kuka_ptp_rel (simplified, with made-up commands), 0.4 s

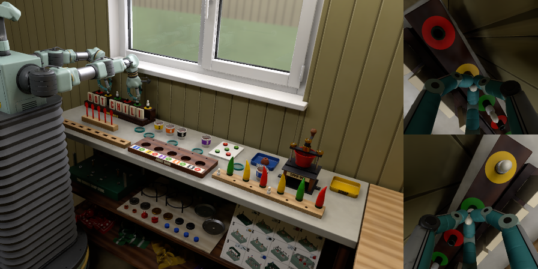R joints 89 0 -105 19 -107 88 -3, 714 -130 124, 20 -2 -98, -98 5 -20, 5, tips 0 -13 146, 10 2 143, -8 2 143. L joints 86 -2 -94 13 -112 85 -12, 729 121 123, 25 -5 -97, 97 -4 25, 6, tips 0 12 147, 10 1 142, -10 -1 142. Torso joints 385. Base. Camera -812 -1375 809, 81 41 -42, 48 -87 7

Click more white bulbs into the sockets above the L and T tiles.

R: PTP_REL {A1 1.92, A2 3.36, A3 -0.21, A4 8.27, A5 -0.93, A6 -1.02, A7 5.39}
R: GRIP(7.9)
R: SET_thumb({thumb_x 0.0, thumb_y -36.7, thumb_z 25.2})
R: SET_index({index_x 39.1, index_y 18.8, index_z 35.0})
R: SET_middle({middle_x -36.5, middle_y 18.5, middle_z 34.2})
L: PTP_REL {A1 1.84, A2 7.61, A3 -1.31, A4 18.52, A5 -2.74, A6 -1.72, A7 12.35}
L: GRIP(8.1)
L: SET_thumb({thumb_x 0.0, thumb_y 36.8, thumb_z 25.0})
L: SET_index({index_x 37.8, index_y -15.6, index_z 32.8})
L: SET_middle({middle_x -38.5, middle_y -17.6, middle_z 33.3})
